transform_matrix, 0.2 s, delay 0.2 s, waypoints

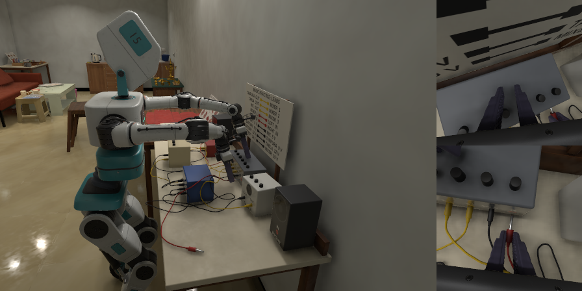R 559 -52 48, 28 1 -96, 3 -100 0, 14. L 678 64 119, 28 -26 -92, -17 -96 22, 23. Base. Camera 236 -1223 696, 19 91 -36, 98 -19 4
right matrix: 0.960 0.035 0.277 0.559 0.034 -0.999 0.009 -0.052 0.277 0.001 -0.961 0.048; gripper: 0.014
left matrix: 0.945 -0.172 0.278 0.678 -0.098 -0.960 -0.261 0.064 0.312 0.219 -0.924 0.119; gripper: 0.023
base: 0.000 0.000 0.000

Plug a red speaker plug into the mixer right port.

right matrix: 0.960 0.034 0.279 0.571 0.032 -0.999 0.011 -0.051 0.280 -0.002 -0.960 0.048; gripper: 0.000
left matrix: 0.947 -0.171 0.273 0.677 -0.099 -0.961 -0.259 0.065 0.307 0.218 -0.926 0.105
